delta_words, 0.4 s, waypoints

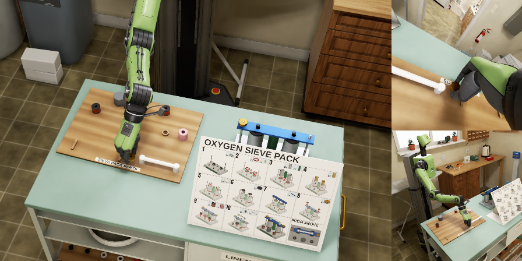R -156 1456 1067, 0 100 0, -43 0 -90, 12, tips 15 28 124, 15 67 125, 7 44 65, -10 41 57. Base. Camera 1500, 3 78 63, 100 -4 0

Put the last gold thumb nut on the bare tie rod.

R right 6 up 46 away 53 cw 6 close 12t500512497i502488497m500501498r500500499 B500500499
